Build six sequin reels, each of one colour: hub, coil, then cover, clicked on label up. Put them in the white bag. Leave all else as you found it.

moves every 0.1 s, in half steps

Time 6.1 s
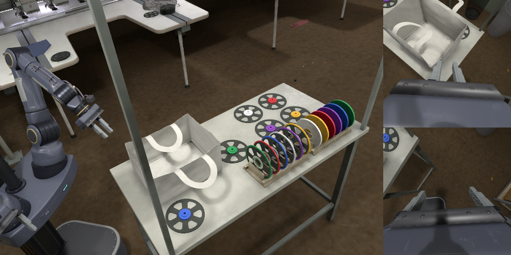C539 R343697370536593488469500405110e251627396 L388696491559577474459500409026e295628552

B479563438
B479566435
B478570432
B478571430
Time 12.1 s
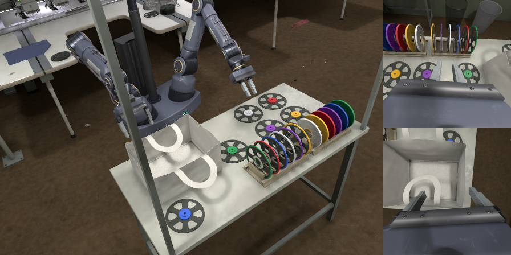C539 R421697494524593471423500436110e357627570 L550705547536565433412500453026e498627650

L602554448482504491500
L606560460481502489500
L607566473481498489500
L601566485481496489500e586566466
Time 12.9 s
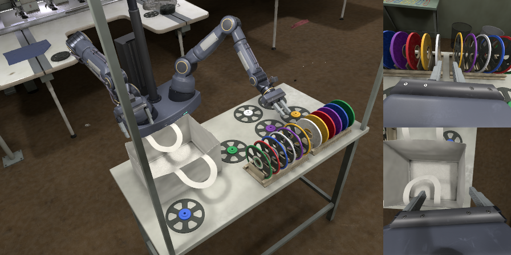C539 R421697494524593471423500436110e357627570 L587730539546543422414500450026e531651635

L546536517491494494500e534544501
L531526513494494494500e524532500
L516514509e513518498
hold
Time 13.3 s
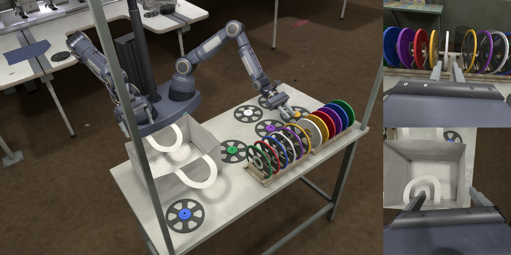C539 R421697494524593471423500436110e357627570 L594736542550538422416501446026e537658635

hold
hold
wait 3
L497496499
hold
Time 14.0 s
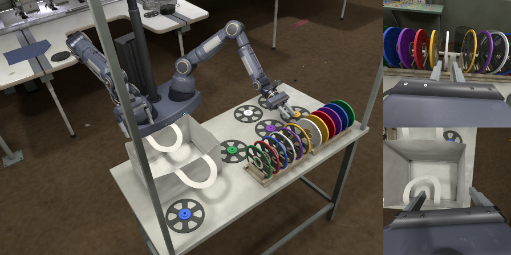C539 R421697494524593471423500436110e357627570 L594736542550538422416501446026e537658635

hold
hold
R501498494500496500465 L506504494
R505496482500492500500 L513510484498500501500
R512494461501484502500 L522516468
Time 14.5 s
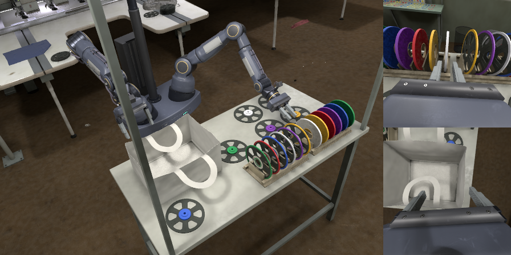C539 R421697492525593472425500434110e358627568 L595737540550538422416501446026e538660634

R520492441502476503500 L526518463
R526488424502468503500 L523518465
R531488417502462503500 L516514477500500500480
R528488413502462503500 L508504490
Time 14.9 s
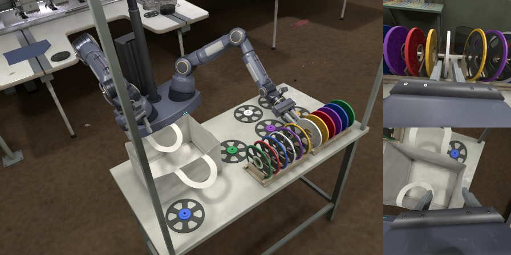C539 R427694475528594481444500417075e370625555 L600741533550538422416501447026e541666629

R528490413502462503500 L501498497
R528500416502462503500
R527514419501460504500 L498496501
R525530423501462504500
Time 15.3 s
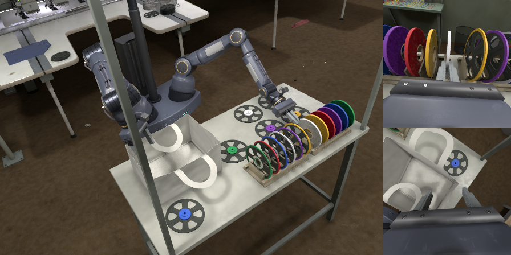C539 R433696457529595491469500405075e385629537 L601741533550538422416501446006e541666629

R523542427499464506500 L498494501
R523552427498462504500 L497490502
R522554429499462503500 L495482503
R521556428501462504500 L491466511
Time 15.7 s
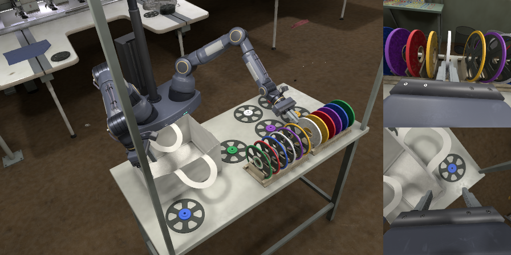C539 R438706442527596499495500400075e395641519 L600739533550538422416501446006e540665629

R522556429499464506500 L484450523
R522562437498466504500 L470440542497500499500
R522566447498472501500 L459442561497500502500
R523580465498482501500 L449452578494498509500
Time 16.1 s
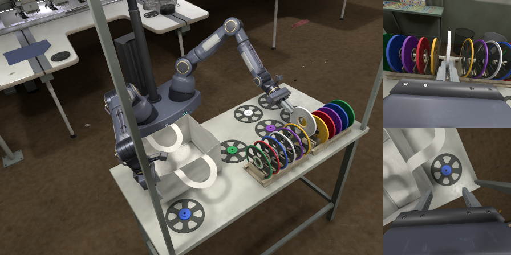C539 R443720429524597505518501402075e404662503 L594727543550538422416499446006e535655637

R523590484498490501500 L444466586490494517500
R524596500 L442482590486492526500
R525602505 L441494591484492530500
R526604506 L443506584484490533500
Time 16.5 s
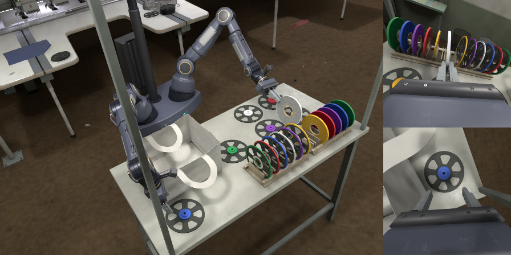C539 R448738429524597506521500402075e408671499 L584724559547539421420482443006e527647654

R524604508 L448512576482490534500
R522596507 L452518564482490534500
R519584507 L456522556482490534500
R513558505 L459524550482490534500
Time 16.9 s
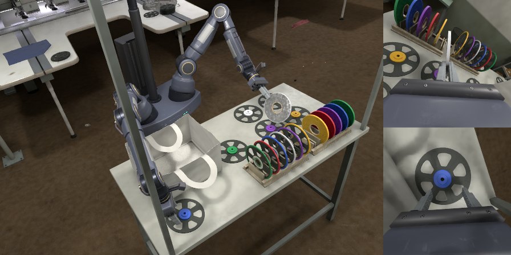C539 R453761430524597505521500402075e411679497 L572729574543541420434454441006e522645665

R508534504 L460524548482488534500
R503510501 L459524547482488534500
L458524548482490534500
R498498501 L458526548482490534500
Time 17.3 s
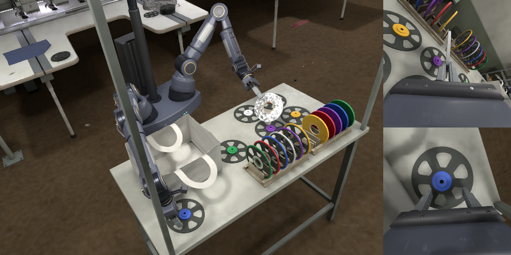C539 R454763430524597505521500402075e412682496 L564734584540541418452433444006e520647673

L459524547481490532500
L459524547482490534500
L461524546484490533500
L459524547484490533500
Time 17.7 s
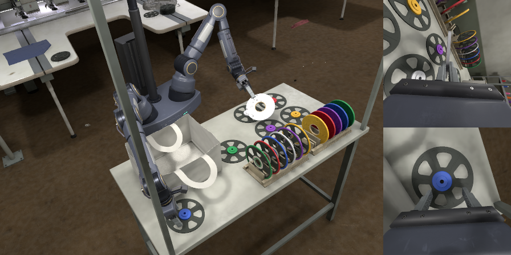C539 R454763430524597505521500402075e412682496 L556739593536540416475417450006e518650681

L459524547481490532500
L459524547482490534500
L461522546484490533500
L461522543484490530500
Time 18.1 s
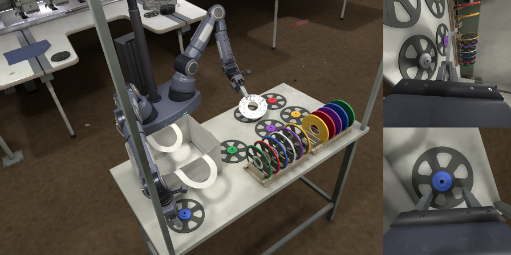C539 R454763430524597505521500402075e412682496 L548744603533538413499408460006e515653687

L465518538485490527500
L477512527489494519500
L487506516495498511500
L493502507498498504500
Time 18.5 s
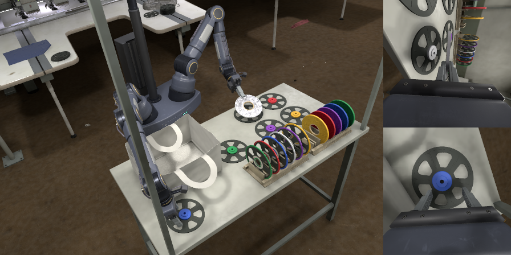C539 R454763430524597505521500402075e412682496 L544747607532536412512407466006e514655691

L497500502
hold
hold
hold
L501506502
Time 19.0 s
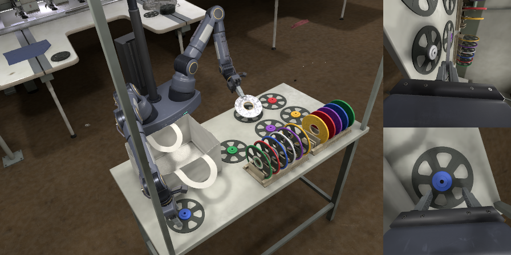C539 R454763430524597505521500402075e412682496 L544747607532536413513407466006e514655691

L502512503
L502522503
L501524502
L501520502
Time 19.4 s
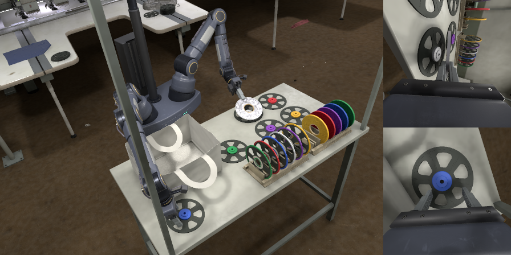C539 R454763430524597505521500402075e412682496 L545752608532536413513407466006e517660693

L500512500499502498540
L498506501499502498540
L498502501500500500540
L498500501500498500540
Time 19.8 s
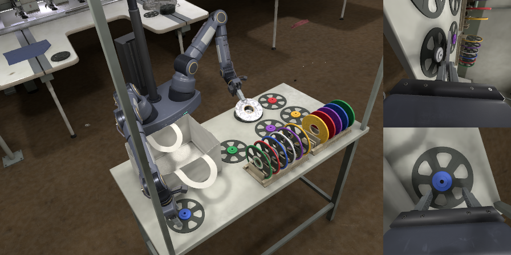C539 R454763430524597505521500402075e412682496 L545753608532536412512407466013e518662694

L498498501500500500540
L498498501498500501540
L499498503498500501540
L498500501500500500540
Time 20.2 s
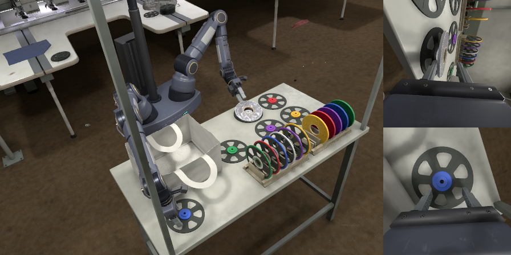C539 R454763430524597505521500402075e412682496 L545753608532536412513407467056e518662694

L498500501500500500540
L498498501500500500527
hold
hold
hold
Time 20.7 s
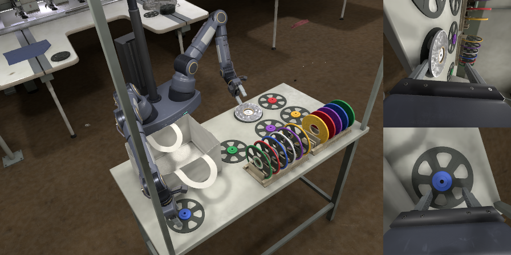C539 R454763430524597505521500402075e412682496 L545753608532536412513407466090e518662694

L498498504
L496498508
L494492516e485492506
L490482521499500498460
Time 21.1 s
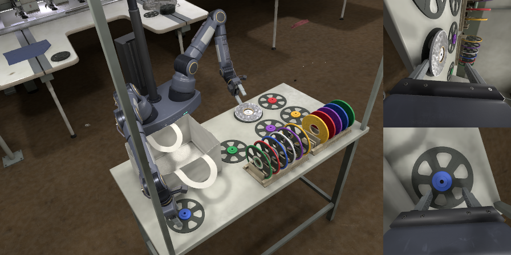C539 R454763430524597505521500402075e412682496 L544752610532536412513407466090e517661694

L489466519502502496460
L490456507504502492460
L497460478508504483500
L505470451512508475500
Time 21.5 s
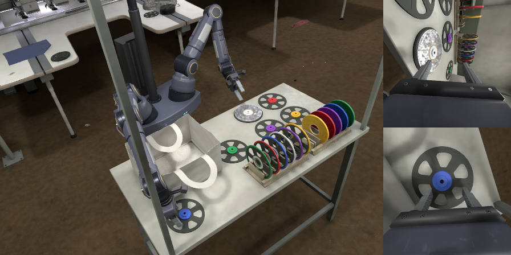C539 R454763430524597505521500402075e412682496 L543745608533537413504408462069e512652691

L511480430516510470460
L512484417516510467464
L509488414517510464500
L509488414517512464500
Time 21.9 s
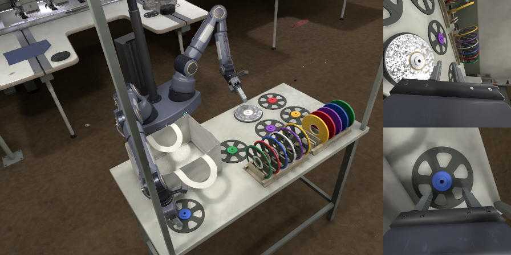C539 R454763430524597505521500402075e412682496 L546742591536539415479415452026e518653684

L511490416518512466500
L512490417518510466500
L513488416519510463500
L513488416519510463500
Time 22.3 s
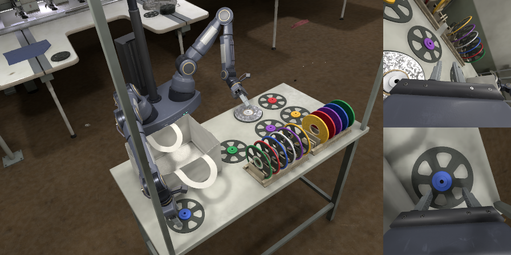C539 R454763430524597505521500402075e412682496 L548740575538540417458428446026e527652669

L512488417517510464500
L512488415517510464500
L512486415518510466500
L512486415518510466500
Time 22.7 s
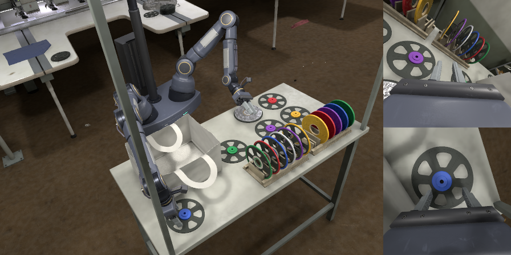C539 R454763430524597505521500402075e412682496 L551738557542540419438448442026e531650650

L511488416518510466500
L511488413519512463500
L512486415519512463500
L512486415517510464500
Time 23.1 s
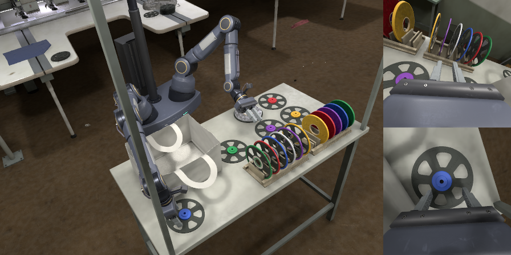C539 R454763430524597505521500402075e412682496 L554735537547539421421477443026e530649632

L511488420516510467500
L510488428516508470500
L506490448512506478500
L503492464507504486500
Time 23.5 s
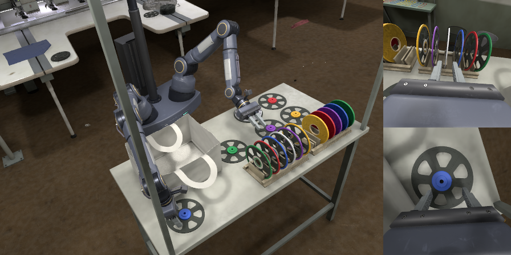C539 R454764430524597505521500402075e412682496 L555734523549538422416498446026e526650618

L503496486503502493500
hold
hold
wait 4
L502500503
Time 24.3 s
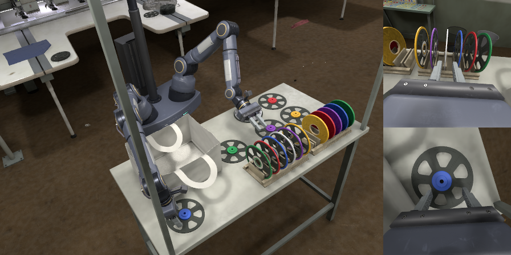C539 R454763430524597505521500402075e411682496 L556733521550537422416500446026e525650616

hold
hold
hold
R508492509 L508504494
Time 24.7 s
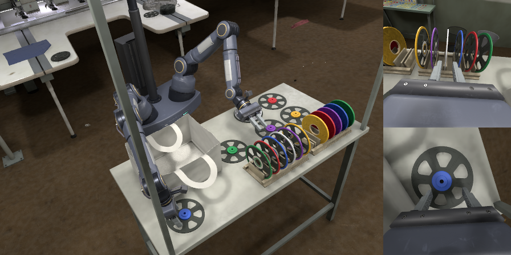C539 R454763430524597505521500402075e411682496 L556734521550537422416500446026e526650616

R518488517 L516510484
R527488523 L525516473
R527494523 L530520465
R517504515 L527520465
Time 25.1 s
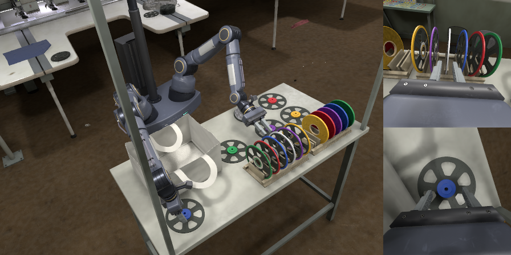C539 R459762433524597505521500402075e413678498 L561737516550537422416500446026e528654612

R508516509 L518516473500500500474
R501518504 L509506484
R499512503500500500474 L502498496
R499506503
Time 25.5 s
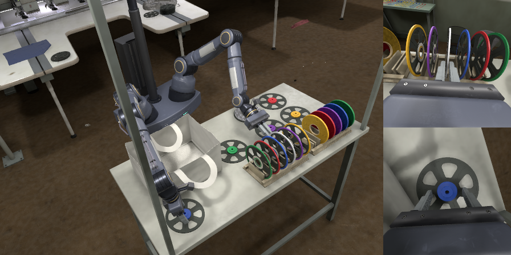C539 R460765434524597505521500402075e414679498 L563739512550537422416500446003e529658609

L499496503
R498500501
hold
L499492503
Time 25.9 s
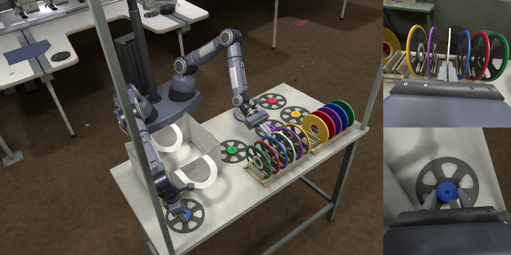C539 R460766434524597505521500402051e414680497 L564739512550538422416500446002e529657609

L497484507
L493466514
L485450524
R499494503 L473440542
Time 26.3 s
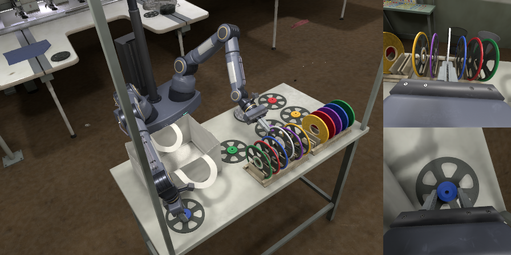C539 R460766434524597505521500402051e414680497 L561731515550538422416500446002e526652613

R498488501 L461444560499500503500e474448558
R491478497 L452452579494498509500
R482470491500502500500 L447468586490496517500
R468466478500508500500 L442484592487492523500
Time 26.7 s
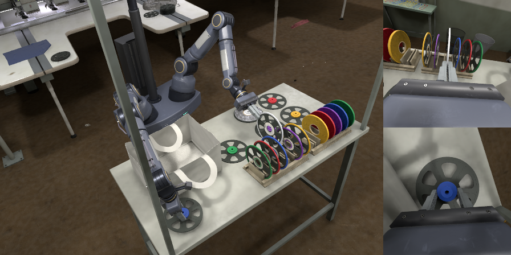C539 R457762432524597505520500402051e413679498 L552723531548538421417491445002e521642627

R461462471500516500500 L442496592484490530500
R460458469499526498500 L451504591484490533500
R465456473500534500500 L464510587482490534500
R468456478500538500500 L480518581482490534500
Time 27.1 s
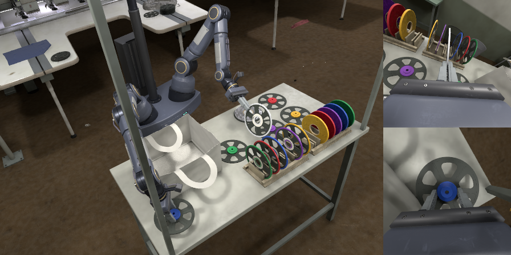C539 R449753426524597500500500400051e410677497 L542724550545540420427466441002e518638641

R470452477500540500500 L492524578480490535500
R472452480500538500500 L500524575482490534500
R476448482498534501500 L502524574482490534500
R482436488498526501500 L500526575482490534500
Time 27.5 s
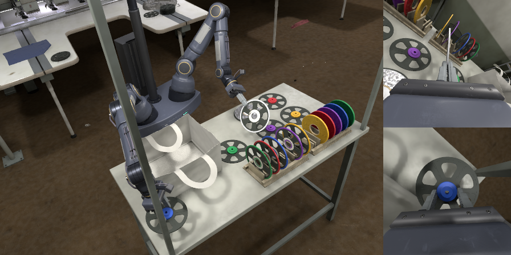C539 R444743422523597494474500403051e407672499 L542729565541540418442442443002e519639654

R487422492500516500500 L500526575482490534500
R493408497 L502526574482490534500
R498400501 L502524574482490534500
R503398512 L502524574482490534500
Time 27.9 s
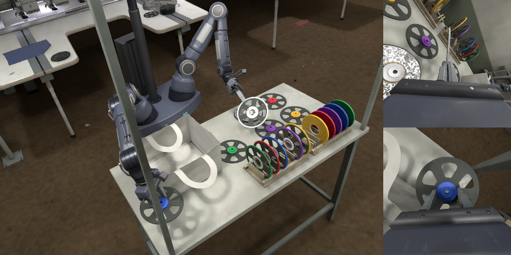C539 R443724421523597493469500405051e407668500 L543735580538539416463423448002e519643666

R510408525500498500500 L500524575482490534500e495524561
R522428550500494500500 L500526575482490534500
R532454575500490500500 L502524574482490531500
R541472596500488500500 L503526575482490534500
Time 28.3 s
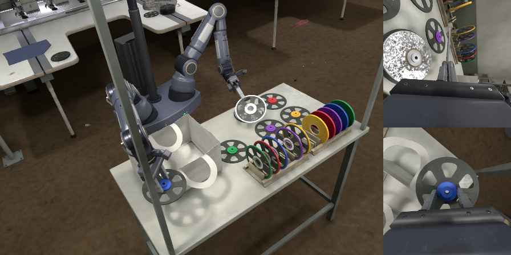C539 R448711432523597494474500403051e407656508 L543740595535537414487411456002e517647678

R543486603500488500500 L502524574484490533500
R546494607500488500500e493430568 L500522568484490530500
R545496610500488500500 L499518559485492527500
R545498610500488500500 L499514542489494519500
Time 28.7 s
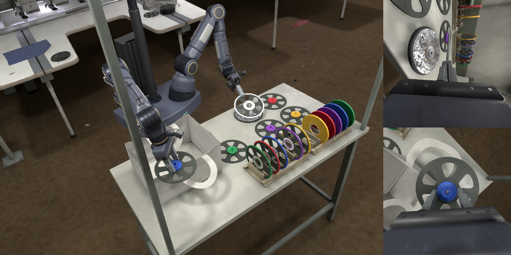C539 R458710454524597495482499402051e405640522 L544745609533534412509406466002e515651685

R544498605500488500500 L500506524495498511500
R544500605502488499500 L498502508
R544498608502488499500
R544498608501488502500
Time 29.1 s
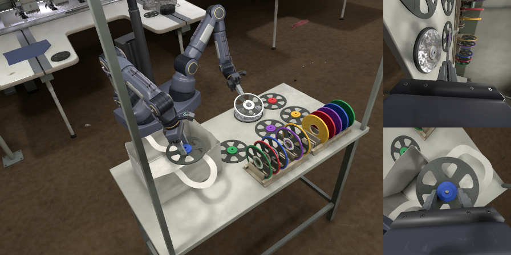C539 R468710476524597497491500400051e402633532 L544746610532534412511406468002e515651686

R544498605501488502500 L498498501
R546500607500488500500
R544498608502488499500
R544498608502486499500
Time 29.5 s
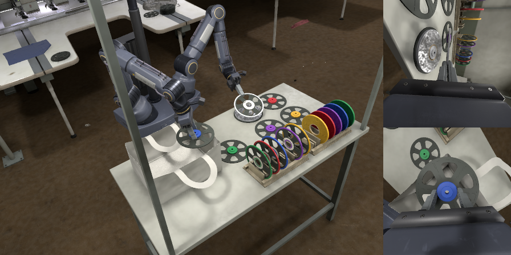C539 R478710498524597500499500400051e402629539 L544746611532534412511406468002e515651686

R543498603500488500500
R546498607500488500500
R544498608500488500500
R543498606502488499500
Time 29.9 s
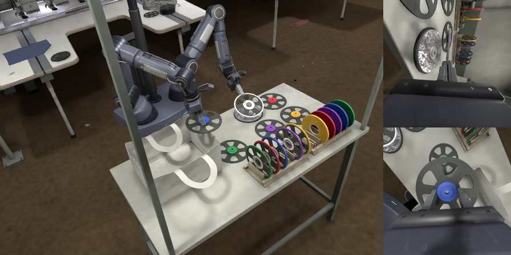C539 R488710520524597501508499400051e404627544 L544746611532534412511406467002e515651686

R543500606502488499500
R544500605502486499500
R541504600500488500500e536498529
R538516592500488500500e539502529
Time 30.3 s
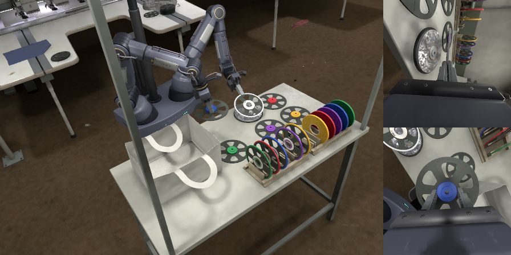C539 R496711538524597504516500401051e410626549 L544746611532534412511406467002e515651686

R533536584500488500500
R525562565502488499500
R519584550502488499500
R515598540502488499500
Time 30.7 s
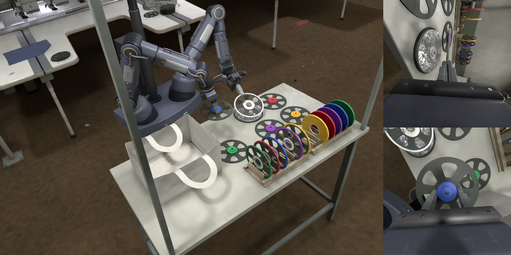C539 R503723553523597506524500403051e420629552 L544746611532534412511406467002e515651686

R514604539500488500500
R512604540499488498500
R512600540499488498500
R511594538502488499500
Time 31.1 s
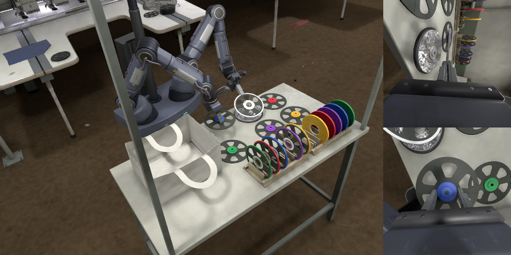C539 R507747562522597508534500406051e434636552 L544746611532534412511406467002e515651686

R511582531502490499500
R508556519
R503532512499496498500
R499512506
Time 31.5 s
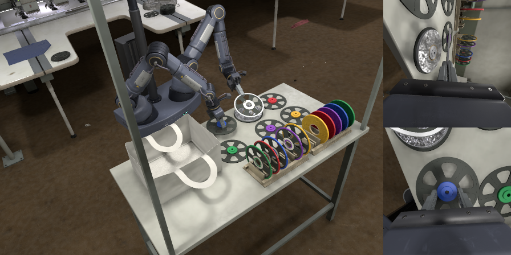C539 R509758566522597509538500407051e444642553 L544746611532534412511406467002e515651686

hold
hold
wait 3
L497496499
R497498499 L496496498
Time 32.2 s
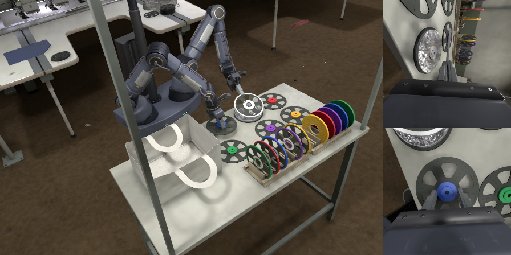C539 R509758566523597509538500407051e444642553 L544746611532534412511406467002e515651686

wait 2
R497498499
hold
L497502499
L496508501
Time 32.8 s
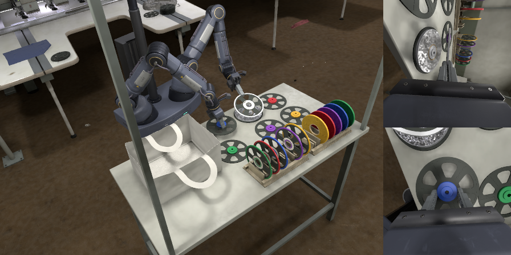C539 R508758566523597509538500407051e444642553 L544746610532534412511406468002e515651686

L496516501
L496524501498498501500
L496522501
L496516501500500500500
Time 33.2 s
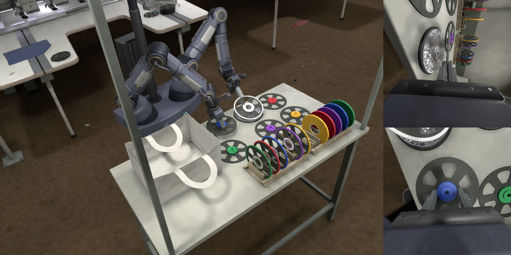C539 R509758566523597509538500407051e444642553 L543750610532534412512406468002e518657688

R497502499 L497508499502500499540
R497512499 L497504499500500500540
R497522499 L497502499500500500540
R496528501 L497500499500500500540
